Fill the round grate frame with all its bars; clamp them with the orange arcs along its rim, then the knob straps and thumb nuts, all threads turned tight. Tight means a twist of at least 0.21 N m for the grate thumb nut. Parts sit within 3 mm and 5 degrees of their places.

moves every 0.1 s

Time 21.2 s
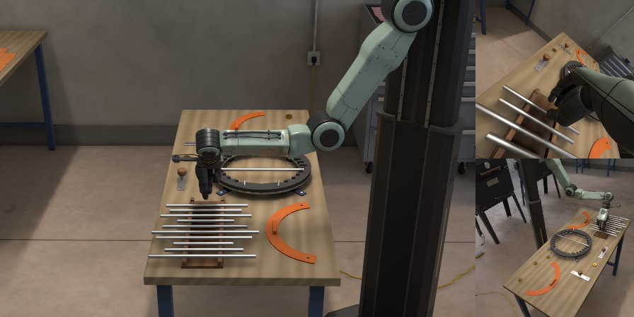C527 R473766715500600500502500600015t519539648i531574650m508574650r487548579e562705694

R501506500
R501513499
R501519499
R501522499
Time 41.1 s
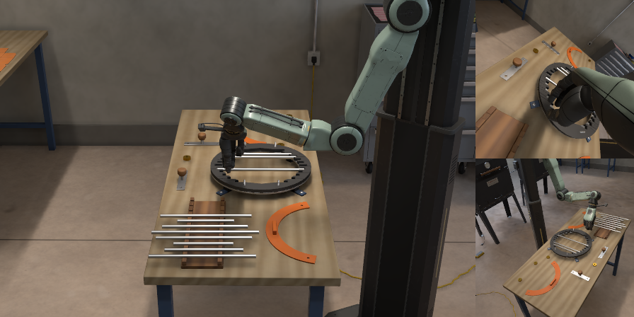C527 R491756739499600493503507600015t520539648i531573650m508573650r487548580e578712702

R478500448502499499500
R477501448502499500500
R478504449502499500500
R480509452502499500500
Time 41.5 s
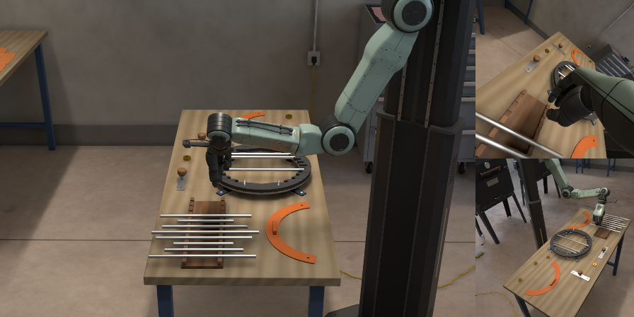C527 R479757714500600498502502600015t520539648i531573650m508573650r487548580e568708694

R481516456501499500500
R486521467501499500500
R492521482
R497515493
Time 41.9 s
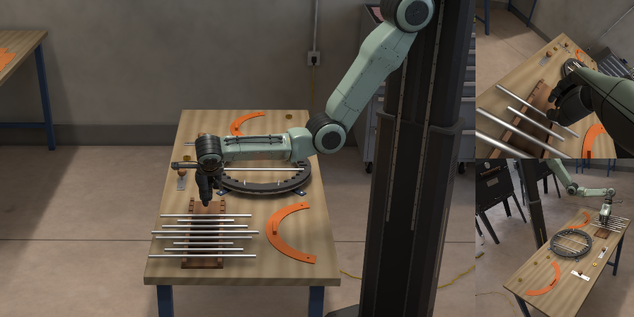C527 R473765699500600501501499600015t520539648i531573650m508573650r487548580e561703688

R500506499
hold
hold
hold
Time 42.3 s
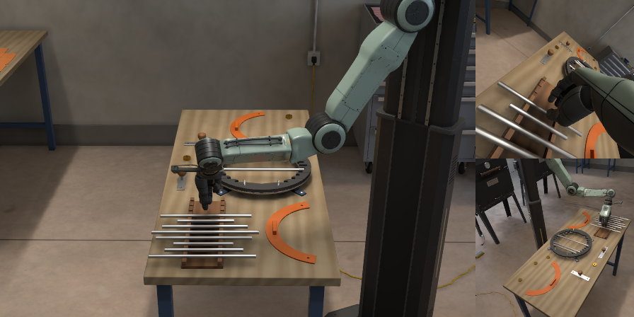C527 R473766699500600500501500600015t520539648i531573650m508573650r487548580e561703687

hold
R500506500
R500513500
R500519500
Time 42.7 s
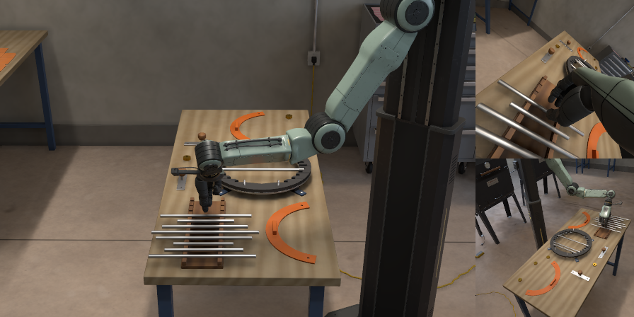C527 R473768699500600500501500600015t520539648i531573650m508573650r487548580e561703687

R500521500
R500519500
R500513500
R501506500
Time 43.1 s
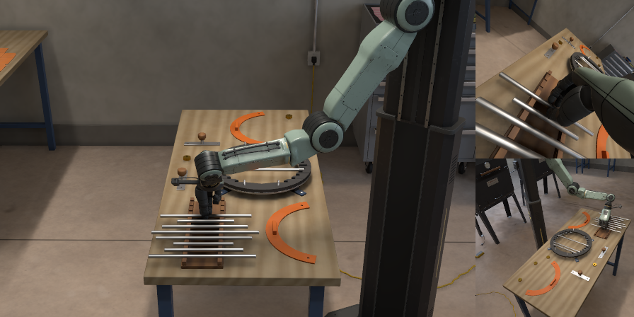C527 R473777699500600500501500600014t520541648i531573650m508573650r487548580e559702687

hold
Rt499498501
R500501499t499497501
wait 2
Ri500498500m500498500
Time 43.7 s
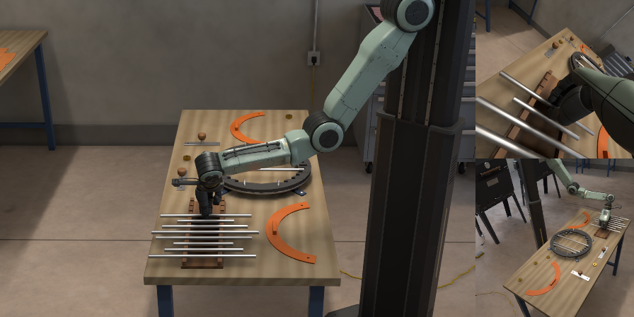C527 R473777699500600500501500600013t520541648i531573650m508573650r487548580e559702687

Rt500498501i500494500m500495500
Rm500495500
Rm500495500
Rt500505499i499497499m500498499r500500499
Rt501515495i499493497m499495497r500500497
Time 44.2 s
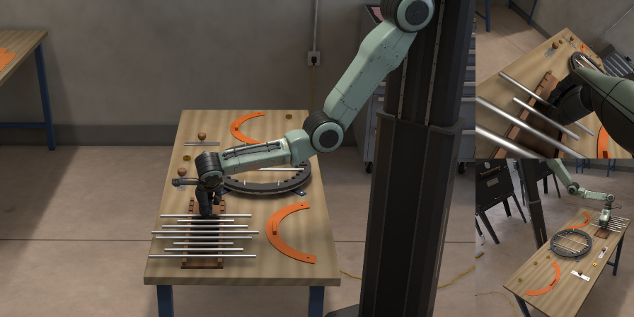C527 R473777699500600500501500600009t520541649i531569651m508569650r487548580e559702687

Rt502524491i498489495m499491494r500500496
Rt503524491i498488495m499490495r500500496
Ri497487495m499489495r500500496
Rr500500497
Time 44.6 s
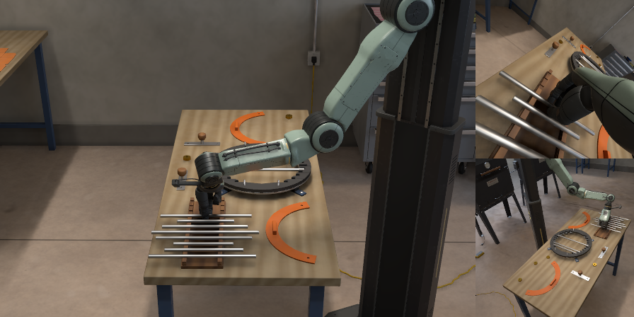C527 R473778699500600500501500600006t520543648i531569650m508569649r487548575e559702687

Rr500500497
Rr500501497
R500498500
R500492500r500501497
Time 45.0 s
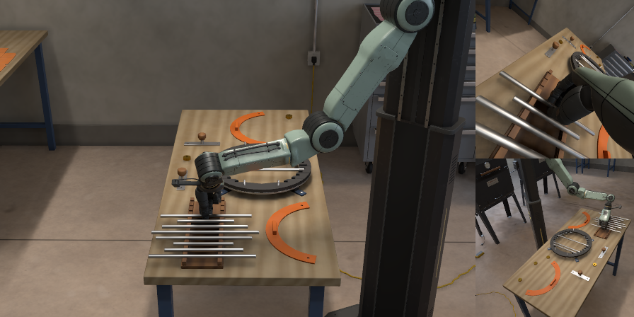C527 R473778699500600500501500600006t519543648i530568650m507569649r487549571e559702687

R501482502
R504470506501501500500
R509461513502500500500r500501498
R516463523504500500500
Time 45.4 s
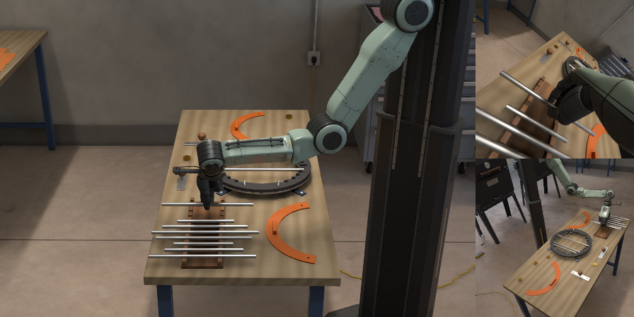C527 R475766702500600502501498600006t520543648i530569650m507568649r487550568e563705689

R523472533506500499500
R526483539508500499500
R528491541509501500500
R529497542509501500500
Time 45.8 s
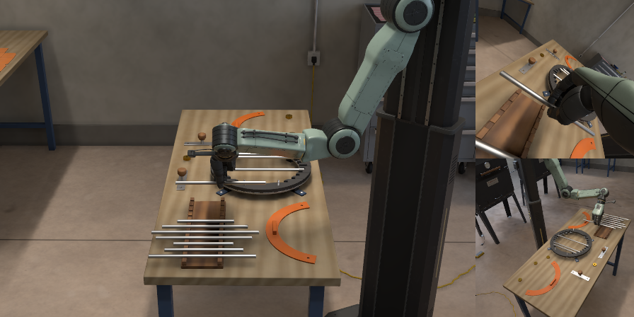C527 R486757718500599512501488599006t519543648i530568650m507568649r487551567e575711694

R529500542509500500500
R529500542509500500500
R529500542509500500500
R529500542509500500500
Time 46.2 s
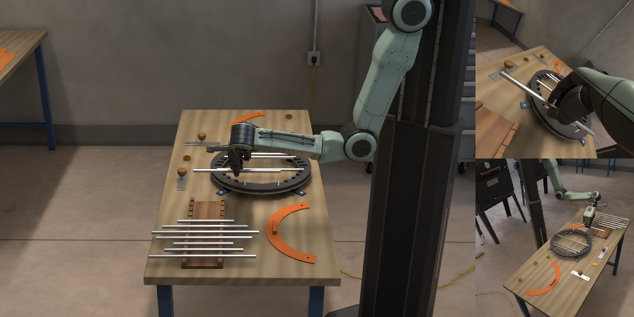C527 R499757737500597524501476597006t519543648i530568650m507568649r487551567e589715698

R529501542509501500500t502523491r500501500
R529504541509501500500
R528508540509500500500
R525515536508500500500
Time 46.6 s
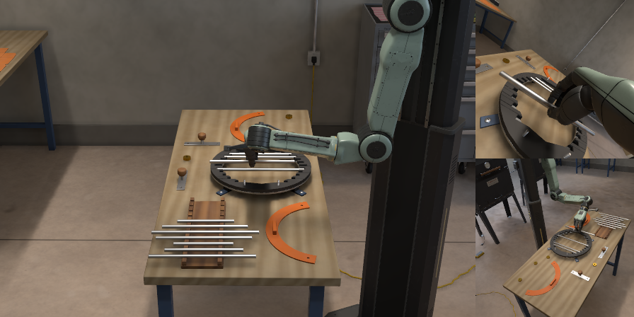C527 R510759754501594534502466594006t519543648i530568650m507569649r487552567e601718701

R521522530507500500500
R513523518
R505519508502500500500
R501511502
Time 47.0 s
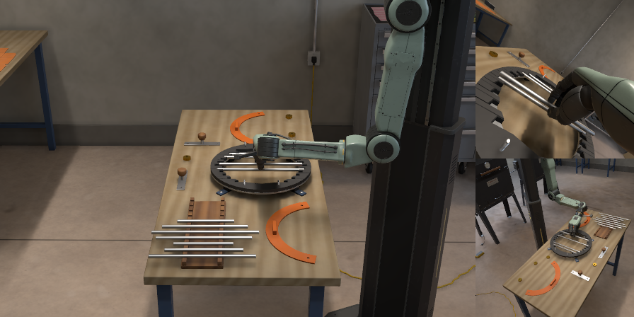C527 R518767765501591541501459591006t519543648i530568650m507569649r487552567e606718701

hold
hold
hold
hold
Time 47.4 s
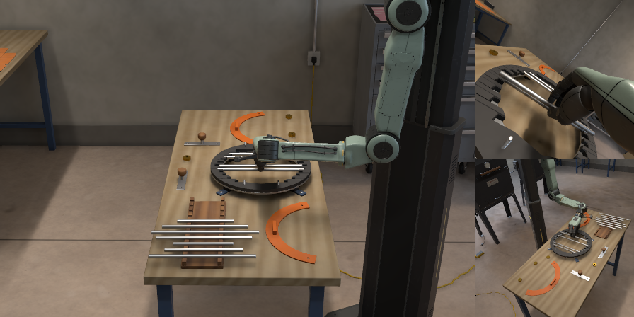C527 R518769765501591542501458591006t519543648i530568650m507569649r487552567e606718701

R499506499500500501500
R499512499
R500514499
R501511500
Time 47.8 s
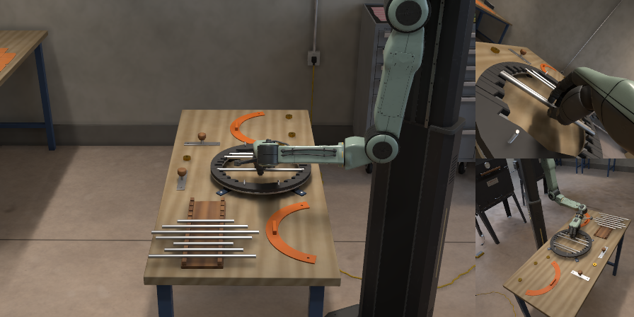C527 R518773765500591542502458591006t519543648i530568650m507569649r487552567e605718701

R501506500
R500502500
hold
hold
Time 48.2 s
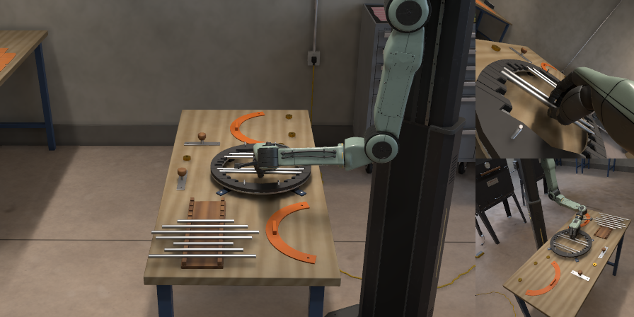C527 R518775765500591542502458591006t519544648i530569650m507569650r487552567e605718701

hold
Rt501512496i499493498m500494498
Rt500499500i500499500m500499500
Ri500501500m500501500
hold
Rt500500499i500501500m500501500
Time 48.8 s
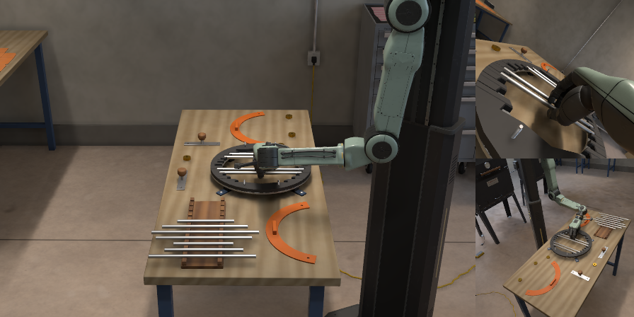C527 R518775765500591542502458591010t519541648i530570650m507570650r487552567e605718701

Ri500502500m500502500
Rt500499500i500503500m500503500
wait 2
Ri500502500m500502500
R500496499t500501500i500502500
R500488497i500502500
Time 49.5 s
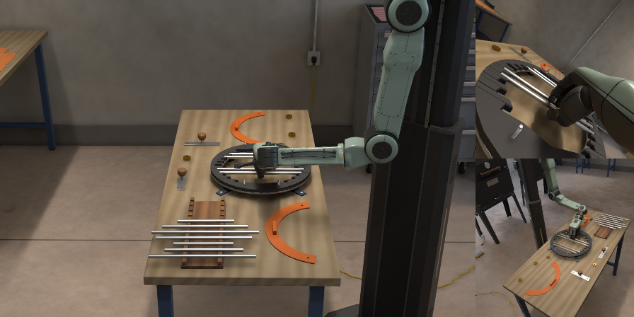C527 R518775765500591542502458591013t519540648i530572650m507572649r487552567e605718701

R497477493t501500500r500499503
R493466487498500500500r500499506
R487465477496500500500t500499500m501500500r500499506
R479473467494500500500r500499507
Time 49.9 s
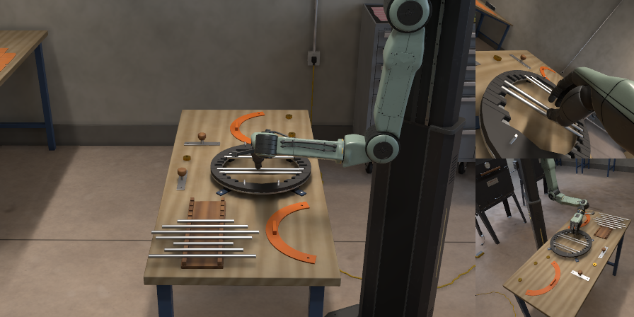C527 R516763760500592540502460592014t519540648i530573650m507573649r487551572e605718700

R474482460493500500500r500499506
R472491456492500499500r500498505
R471497455492500499500
R471499455492500500500
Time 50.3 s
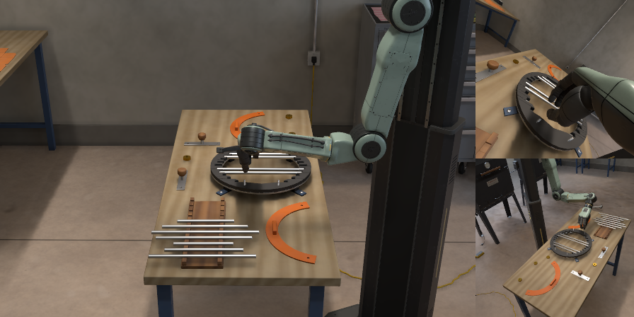C527 R505757743500595531502469595015t519540648i530573650m508573649r487549579e593716699

R471499455491500500500
R472500454491500500500
R472500455491500499500
R471500455491500499500
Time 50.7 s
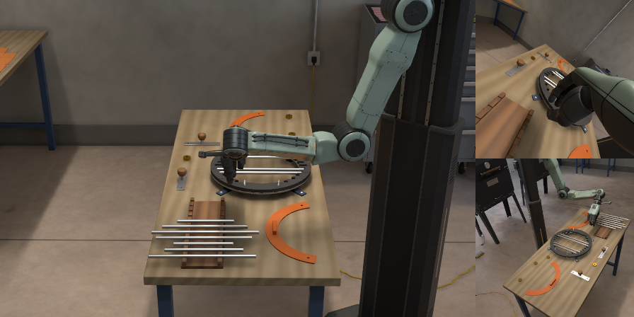C527 R492757722500598520502481598015t519540648i530573650m508573649r487548579e579712694

R471501455491500500500
R472503455491499500500
R474507458492499500500
R475513462492500500500
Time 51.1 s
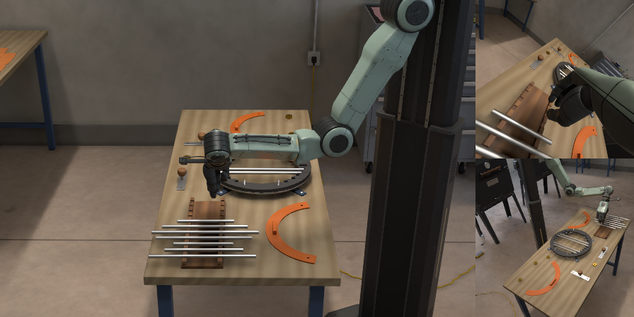C527 R478759700500600506502494600015t519540648i530573650m508573649r487548579e565706687

R481518471494500500500
R490519484496500501500
R497515494
hold
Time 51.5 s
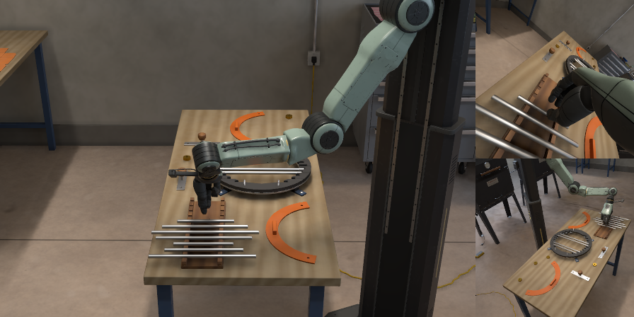C527 R472766691500600500502500600015t519540648i530573650m508573649r487548579e559701684

hold
R500500500
hold
hold
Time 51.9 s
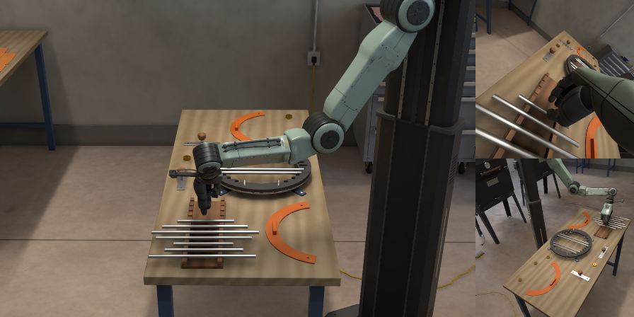C527 R472766691500600500502500600015t519540648i530573650m508573649r487548579e559702684

hold
hold
hold
R501506500
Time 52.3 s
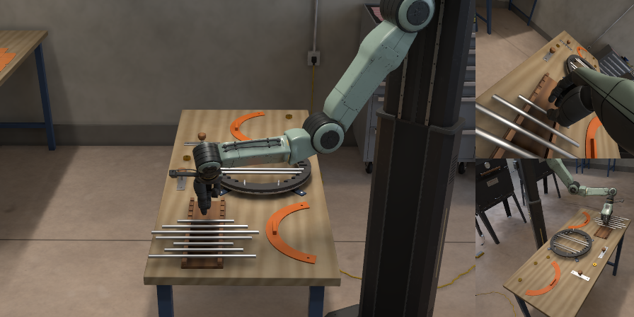C527 R472767691499600500502500600015t519540648i530573650m508573649r487548579e559702684

R501513500500499499500
R502519500
R502521500
R502519499
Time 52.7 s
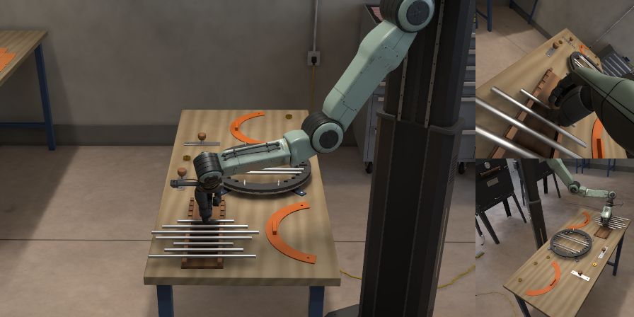C527 R473775691501600500501500600015t519540648i530573650m508573649r487548579e558701684

R500513499
R500506500
Rt500498501
R501501500
Rt501497501
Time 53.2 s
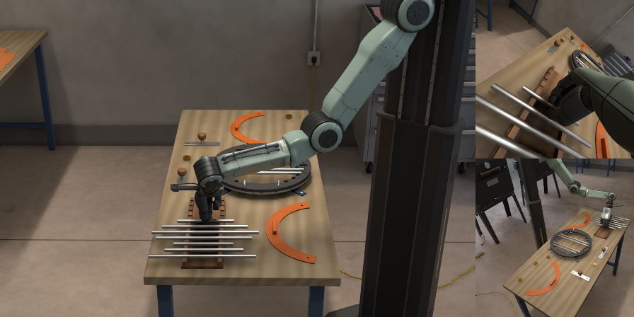C527 R473777691500600500501500600013t519541648i530573650m508573649r487548579e558701684

Rt501496501
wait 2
Rt500501501i501498501m500497501
Rt500503500i501496500m500496500
Rt500504500i500495500m500495500
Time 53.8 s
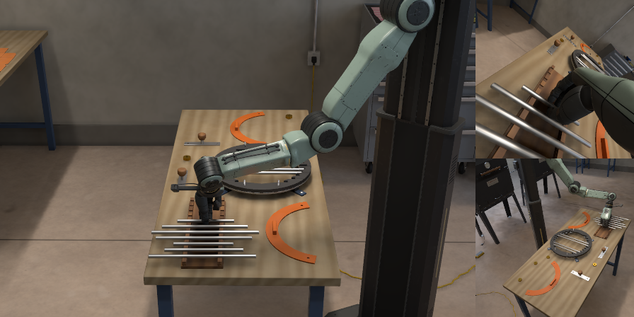C527 R473778691500600500501500600010t520542649i531571650m508571650r487548579e558701684

Rt500499500i500494500m500499500
Rt500505499i499497499m500497499
Rt501515495i498494497m499493497r500501497
Rt502524491i498490495m499489495r500500496
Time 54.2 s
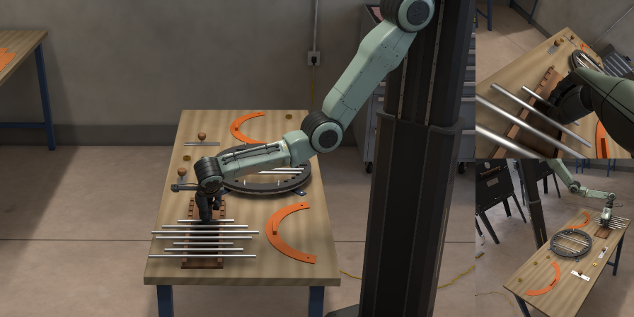C527 R473778691500600500501500600008t519543649i531569650m508570650r487548579e558701684

Rt503525490i498489495m499489494
Ri498488496m499488494r500500497
Rr500500497
Rt503523491r500500497
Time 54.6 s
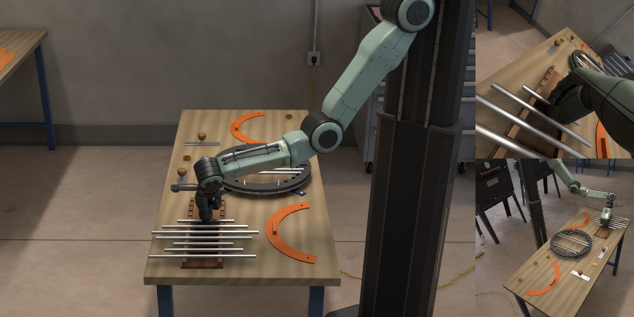C527 R473778691500600500501500600006t520544648i531569650m508569650r487548573e558701684

Rr500501497
R500495500r500501497
R500486500
R503476504499500500500r500501497
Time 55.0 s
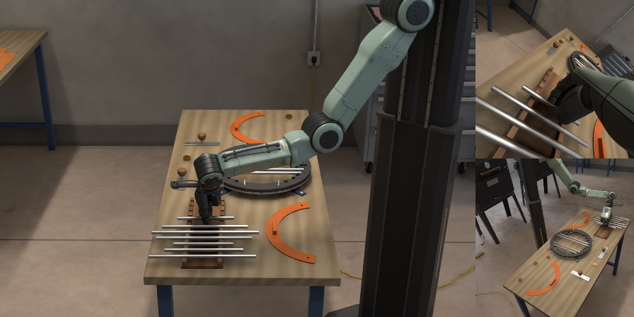C527 R473774691500600500501500600006t520544648i531569650m508569650r487549570e558701684

R507468509498500500500
R511466515497500500500
R516472523495500500500r499502499
R521479530493500500500
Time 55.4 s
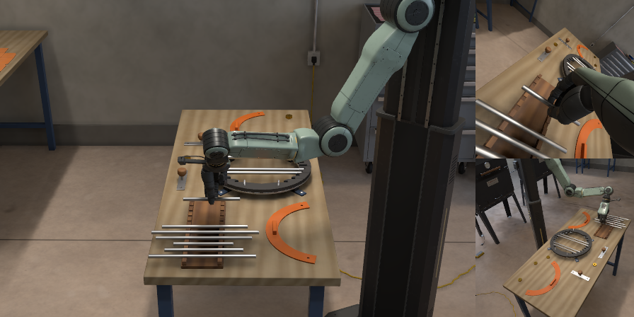C527 R479761699500600493501507600006t520544648i531569650m508569650r486551568e566706689

R526486536491500499500
R530492542490500499500
R532496545489501500500
R533499546489501500500
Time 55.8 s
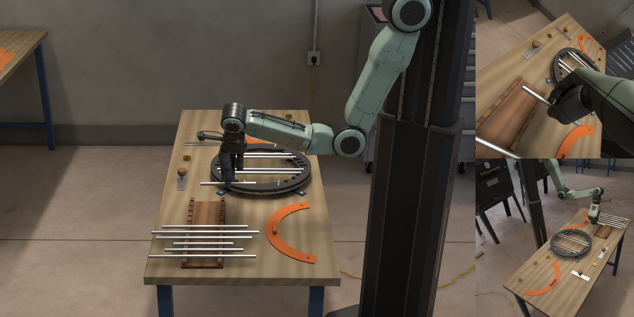C527 R492757717499597477501523597006t520544648i531569650m508569650r486552568e579713699

R533500545490500499500
R533501545490500499500
R533502545489501500500
R532505545489501500500
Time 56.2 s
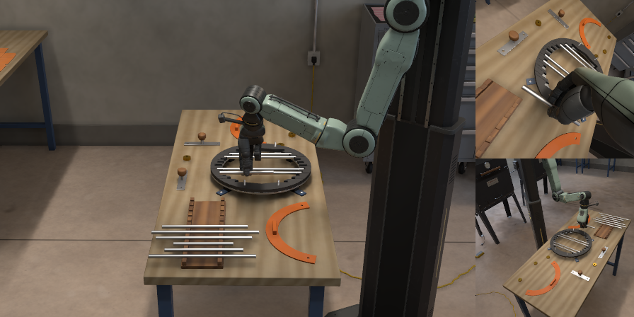C527 R505758733499593463501537593006t520544648i531569650m508569650r486552568e590716706

R530512542491500500500
R527520537492500499500
R520523526494500499500
R510521513
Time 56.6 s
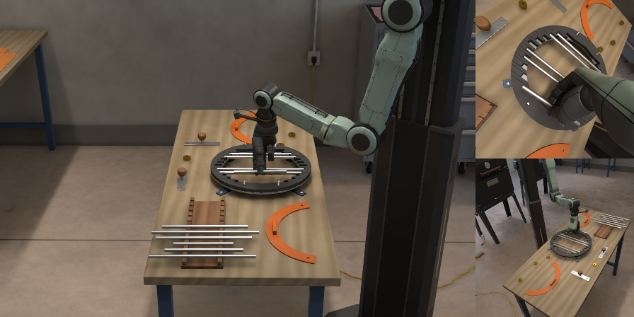C527 R517765748500587450502550587006t520544648i531569650m508569650r486552568e595716710

R503514504
R501506500
hold
R500499500
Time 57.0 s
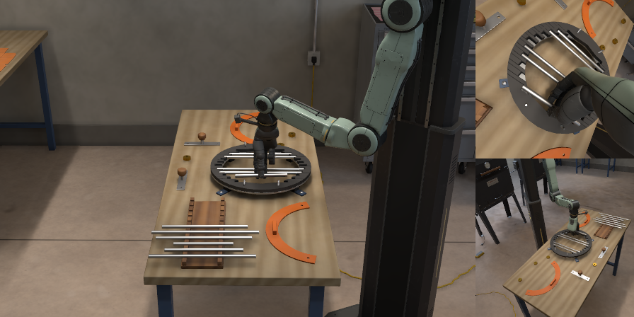C527 R518769749500587450502550587006t520544648i531570650m508569650r486552568e596717709

hold
hold
hold
R500506499
R500511498500500501500
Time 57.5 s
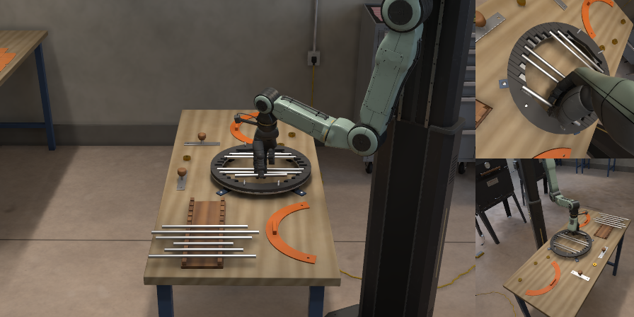C527 R518770749500587451502549587006t520544648i531570650m508569650r486552568e596717709

R500512498
R500509500
R500505500
hold
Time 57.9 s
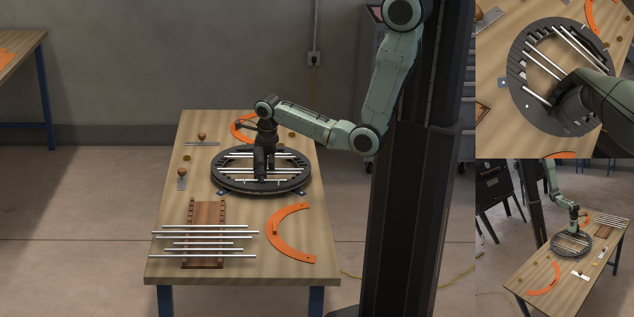C527 R518774749499587450501550587006t520544648i531569650m508569650r486552568e597717709

hold
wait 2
R500501500t501512497i499494498m500494498
Rt500499500i500499500m500499500
Ri500501500m500501500
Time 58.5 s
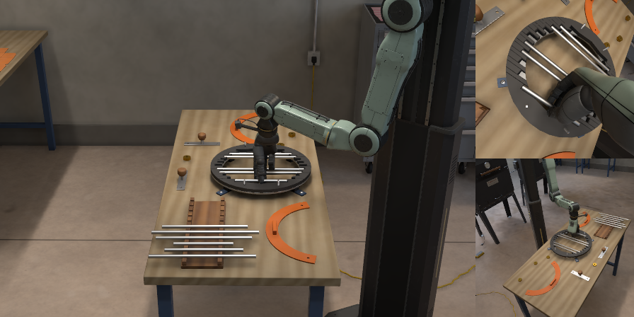C527 R518774749499587450501550587008t519543649i531570650m508570650r486552568e597717709

hold
Rt500500499i500501499m500501499
Ri500501500
Rt500498500i500502500m500501500
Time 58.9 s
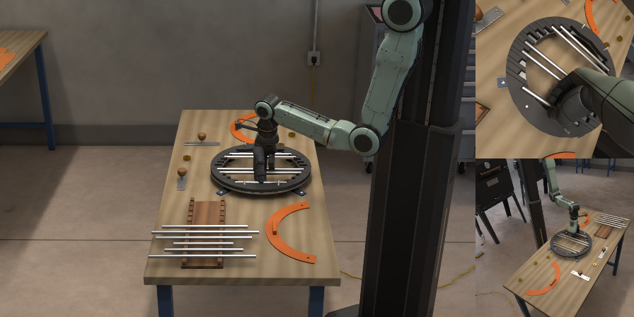C527 R518774749499587451501549587011t519542648i531572650m508572650r486552568e597717709

Rm500501500
hold
hold
R500496501
R500489503
